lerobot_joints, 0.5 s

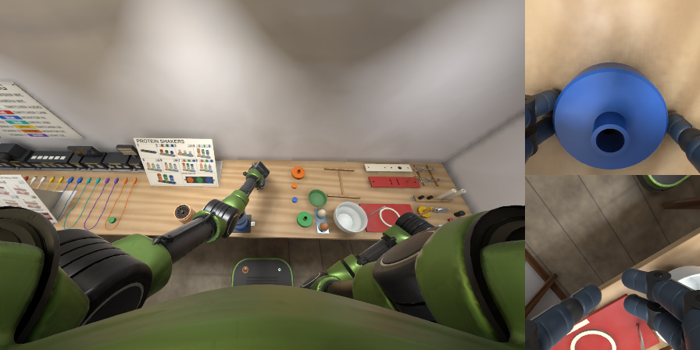R joints 59 -14 125 -33 -88 -126, 193 -520 209, 0 0 -100, 48 88 1, 16, tips 0 -17 145, 12 16 147, -12 16 147. L joints -24 27 42 -35 -39 -124, 615 24 20, 0 0 -100, 98 17 0, 83, tips 0 50 146, 12 -49 146, -12 -50 147. Torso joints 829. Base. Camera 101 -2 968, 50 0 -86, 0 -100 0
{"right_j1.pos": 58.8, "right_j2.pos": -14.4, "right_j3.pos": 125.1, "right_j4.pos": -33.4, "right_j5.pos": -88.3, "right_j6.pos": -125.8, "right_grip.pos": 13, "right_thumb_x.pos": 0.0, "right_thumb_y.pos": -17.4, "right_thumb_z.pos": 145.2, "right_index_x.pos": 11.5, "right_index_y.pos": 15.9, "right_index_z.pos": 146.8, "right_middle_x.pos": -11.5, "right_middle_y.pos": 15.9, "right_middle_z.pos": 146.6, "left_j1.pos": -24.3, "left_j2.pos": 26.8, "left_j3.pos": 41.9, "left_j4.pos": -35.1, "left_j5.pos": -39.3, "left_j6.pos": -124.0, "left_grip.pos": 65, "left_thumb_x.pos": 0.0, "left_thumb_y.pos": 50.0, "left_thumb_z.pos": 145.5, "left_index_x.pos": 11.5, "left_index_y.pos": -49.2, "left_index_z.pos": 146.4, "left_middle_x.pos": -11.5, "left_middle_y.pos": -50.3, "left_middle_z.pos": 146.8, "t1.pos": 828.7, "forward.pos": 0.0, "left.pos": 0.0, "turn_left.pos": 0.0}

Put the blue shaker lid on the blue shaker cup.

{"right_j1.pos": 58.8, "right_j2.pos": -14.4, "right_j3.pos": 125.1, "right_j4.pos": -33.4, "right_j5.pos": -88.3, "right_j6.pos": -125.9, "right_grip.pos": 13, "right_thumb_x.pos": 0.0, "right_thumb_y.pos": -17.9, "right_thumb_z.pos": 145.9, "right_index_x.pos": 11.5, "right_index_y.pos": 16.2, "right_index_z.pos": 146.8, "right_middle_x.pos": -11.5, "right_middle_y.pos": 16.3, "right_middle_z.pos": 146.5, "left_j1.pos": -24.3, "left_j2.pos": 25.5, "left_j3.pos": 45.5, "left_j4.pos": -33.6, "left_j5.pos": -41.1, "left_j6.pos": -126.0, "left_grip.pos": 48, "left_thumb_x.pos": 0.0, "left_thumb_y.pos": 28.8, "left_thumb_z.pos": 143.5, "left_index_x.pos": 11.5, "left_index_y.pos": -31.3, "left_index_z.pos": 145.3, "left_middle_x.pos": -11.5, "left_middle_y.pos": -33.2, "left_middle_z.pos": 145.7, "t1.pos": 828.7, "forward.pos": -0.1, "left.pos": 0.0, "turn_left.pos": 0.0}
